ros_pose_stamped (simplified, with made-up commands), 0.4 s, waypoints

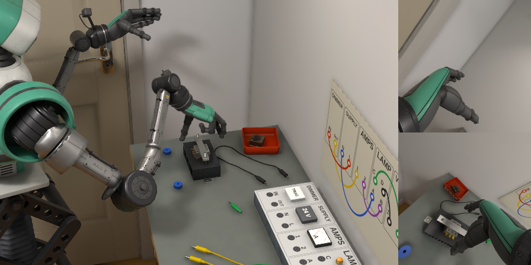R 533 -162 112, -1 -1 -100, 95 -32 0, 96, tips 15 -12 123, 23 105 125, 7 106 126, -10 41 66, -21 39 60. L 522 112 362, 74 -67 -8, -66 -70 -27, 96, tips 15 12 123, 21 -106 124, 4 -106 125, -13 -107 122, -28 -104 102. Camera -300 -1540 1242, 42 70 -57, 86 -51 0
right_pose: {position: {x: 0.5332, y: -0.1618, z: 0.1119}, orientation: {x: 0.812, y: 0.583, z: -0.008, w: 0.003}}
right_gripper: {position: 0.0960}
right_thumb: {thumb_x: 0.0155, thumb_y: -0.0116, thumb_z: 0.1233}
right_index: {index_x: 0.0234, index_y: 0.1050, index_z: 0.1246}
right_middle: {middle_x: 0.0065, middle_y: 0.1055, middle_z: 0.1258}
right_ring: {ring_x: -0.0102, ring_y: 0.0406, ring_z: 0.0665}
right_little: {little_x: -0.0210, little_y: 0.0394, little_z: 0.0596}
left_pose: {position: {x: 0.5218, y: 0.1124, z: 0.3623}, orientation: {x: 0.642, y: -0.358, z: 0.660, w: 0.155}}
left_gripper: {position: 0.0960}
left_thumb: {thumb_x: 0.0150, thumb_y: 0.0120, thumb_z: 0.1231}
left_index: {index_x: 0.0211, index_y: -0.1056, index_z: 0.1242}
left_middle: {middle_x: 0.0040, middle_y: -0.1062, middle_z: 0.1253}
left_ring: {ring_x: -0.0126, ring_y: -0.1069, ring_z: 0.1215}
left_little: {little_x: -0.0281, little_y: -0.1044, little_z: 0.1022}

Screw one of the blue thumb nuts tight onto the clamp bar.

right_pose: {position: {x: 0.5141, y: -0.1298, z: 0.1121}, orientation: {x: 0.734, y: 0.679, z: -0.006, w: 0.001}}
right_gripper: {position: 0.0724}
right_thumb: {thumb_x: 0.0152, thumb_y: 0.0045, thumb_z: 0.1245}
right_index: {index_x: 0.0233, index_y: 0.0892, index_z: 0.1260}
right_middle: {middle_x: 0.0065, middle_y: 0.0902, middle_z: 0.1258}
right_ring: {ring_x: -0.0102, ring_y: 0.0407, ring_z: 0.0660}
right_little: {little_x: -0.0215, little_y: 0.0393, little_z: 0.0590}
left_pose: {position: {x: 0.5224, y: 0.1122, z: 0.3623}, orientation: {x: 0.640, y: -0.360, z: 0.661, w: 0.155}}
